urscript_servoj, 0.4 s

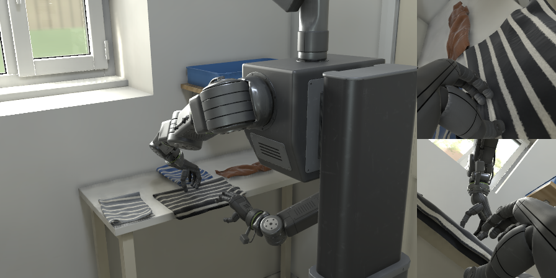R joints 11 20 -74 82 85 65 -59, 436 -12 793, 87 15 -47, 47 8 88, 50, tips 13 8 104, 18 71 105, 3 70 105, -11 71 102, -24 72 92. L joints 69 -6 -116 11 -29 56 94, 614 0 813, 0 0 -100, -13 99 0, 30, tips 12 -18 104, 17 -61 105, 4 -61 105, -10 -61 103, -24 -62 92. Torso joints 765. Base. Camera -655 707 1420, 82 -50 -29, -53 -85 -3
servoj([0.1893, 0.3564, -1.2986, 1.4362, 1.4787, 1.1381, -1.0283]) # right
rq_move(98) # right
set_thumb([0.013, 0.008, 0.104]) # right
set_index([0.018, 0.071, 0.105]) # right
set_middle([0.003, 0.070, 0.105]) # right
set_ring([-0.011, 0.071, 0.102]) # right
set_little([-0.024, 0.072, 0.092]) # right
servoj([1.2029, -0.1070, -2.0192, 0.1849, -0.5148, 0.9688, 1.6321]) # left
rq_move(160) # left
set_thumb([0.012, -0.018, 0.104]) # left
set_index([0.017, -0.061, 0.105]) # left
set_middle([0.004, -0.061, 0.105]) # left
set_ring([-0.010, -0.061, 0.103]) # left
set_little([-0.024, -0.062, 0.092]) # left
set_torso([0.765])
set_base([0.000, 0.000, 0.0000])

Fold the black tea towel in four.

servoj([0.1887, 0.3580, -1.2980, 1.4410, 1.4798, 1.1374, -1.0319]) # right
rq_move(96) # right
set_thumb([0.013, 0.009, 0.104]) # right
set_index([0.018, 0.070, 0.105]) # right
servoj([1.1982, -0.1045, -1.9461, 0.1833, -0.5919, 0.9750, 1.6396]) # left
rq_move(154) # left
set_index([0.018, -0.062, 0.106]) # left
set_middle([0.003, -0.062, 0.106]) # left
set_ring([-0.010, -0.061, 0.102]) # left
set_little([-0.023, -0.062, 0.092]) # left
set_torso([0.764])
set_base([0.000, 0.000, -0.0001])
